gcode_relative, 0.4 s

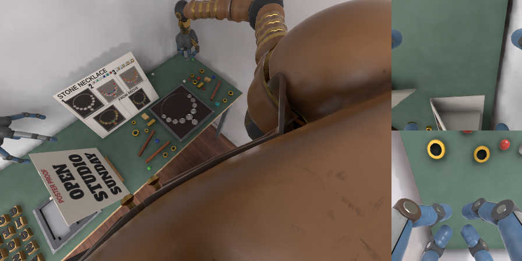R 792 -528 108, 7 -13 -99, 73 68 -4, 26, tips 0 -23 179, 23 0 179, 0 23 179, -23 1 179. L 737 417 168, 2 -20 -98, 68 72 -13, 190, tips 0 105 179, 105 0 179, 0 -105 179, -105 0 179. Base. Camera 85 -36 811, 31 -25 -92, -61 -79 0

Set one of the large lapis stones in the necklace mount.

T1 G91 G1 X39.9 Y-58.4 Z-1.5 A-0.8 B-0.1 C0.0 S25.6
T2 G91 G1 X0.0 Y0.0 Z0.0 A0.0 B0.0 C0.0 S190.1
